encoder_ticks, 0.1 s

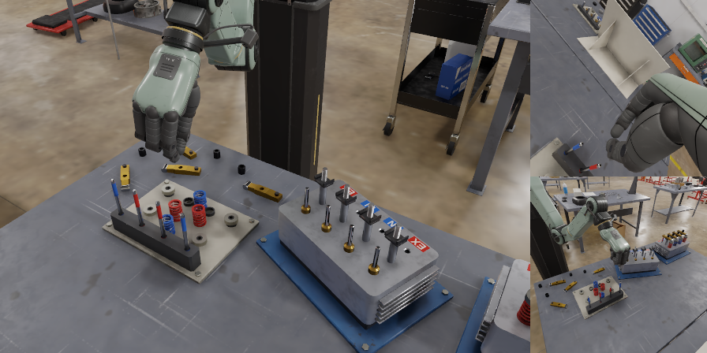R joints -22 27 108 -12 -96 4, 661 207 261, 5 -9 -99, 98 19 4, 0, tips 20 43 146, 23 64 147, 8 53 88, -13 48 78. Torso joints 758. Base. Camera 1146 661 703, -69 -40 -61, -50 87 -1
1794,2351,3272,1915,955,2095,0,20,43,146,23,64,147,8,53,88,-13,48,78,758,0,0,2048

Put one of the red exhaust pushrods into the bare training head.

1818,2323,3264,1933,998,2064,6,19,36,148,21,77,150,8,53,90,-13,48,80,758,0,0,2048
